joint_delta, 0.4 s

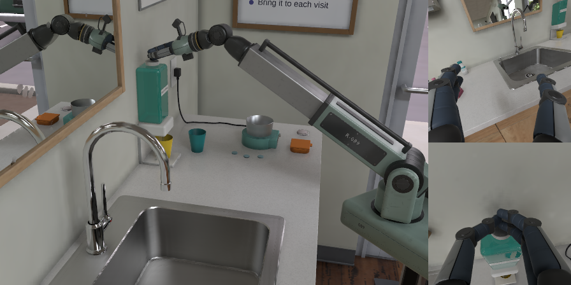R joints 56 119 247 6 -50 84, 512 -834 380, 58 -74 -35, -78 -62 0, 0, tips 0 -5 144, 12 4 146, -12 3 146. L joints 26 97 128 85 -86 -11, 662 204 186, 51 -86 -7, -83 -47 -31, 126, tips 0 75 145, 12 -74 147, -12 -74 147. Torso joints 537. Camera 1155 544 754, -49 -77 -41, -85 53 2

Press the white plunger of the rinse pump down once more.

R500491497500500501500t500502500i500500500m500498499 L499501500499501501500
